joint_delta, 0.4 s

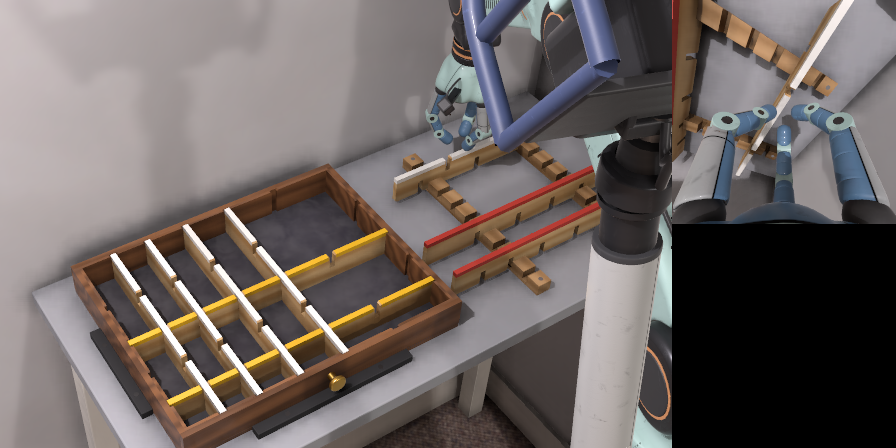R joints 20 42 70 4 60 -18, 565 -206 80, 0 0 -100, 100 -5 0, 20, tips 0 -18 147, 16 9 146, -16 9 147. Torso joints 258. Base. Camera -369 746 1137, 57 -44 -69, -58 -81 3

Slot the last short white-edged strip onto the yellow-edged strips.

R499521501501478500501t500500500i500500500m500500500
